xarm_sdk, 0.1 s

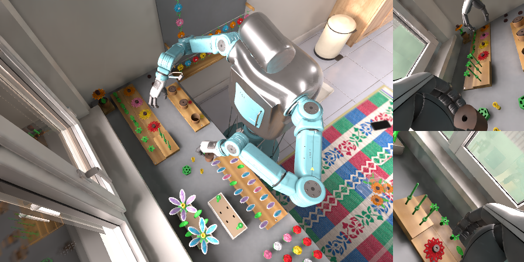R 470 -308 202, -1 0 -100, 97 24 -1, 52, tips 15 13 125, 24 80 125, 7 81 125. L 451 96 250, 0 1 -100, -62 78 1, 37, tips 16 -20 125, 24 -72 126, 6 -71 125. Base. Camera 705 420 1248, -24 -40 -88, -82 57 -3
right.set_servo_cartesian([470.0, -307.7, 201.6, -179.7, -0.3, 104.1])
right.set_gripper_position(458)
right.move_thumb(14.9, 13.4, 124.7)
right.move_index(24.3, 79.5, 125.3)
right.move_middle(6.6, 80.6, 125.4)
left.set_servo_cartesian([451.5, 96.3, 250.0, 179.6, 0.3, -141.4])
left.set_gripper_position(330)
left.move_thumb(16.1, -19.5, 124.6)
left.move_index(23.9, -72.2, 125.6)
left.move_middle(5.7, -71.5, 125.1)
base.move(0.0, 0.0, 0.0)

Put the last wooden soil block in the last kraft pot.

right.set_servo_cartesian([470.1, -307.8, 201.6, -179.7, -0.3, 104.1])
right.set_gripper_position(457)
right.move_thumb(15.0, 12.7, 124.7)
right.move_index(24.2, 79.8, 125.3)
right.move_middle(6.6, 80.4, 125.3)
left.set_servo_cartesian([430.9, 45.3, 238.0, 179.9, -0.1, -143.4])
left.set_gripper_position(198)
left.move_thumb(17.3, -33.2, 122.4)
left.move_index(23.1, -64.7, 124.2)
left.move_middle(5.6, -66.4, 123.8)
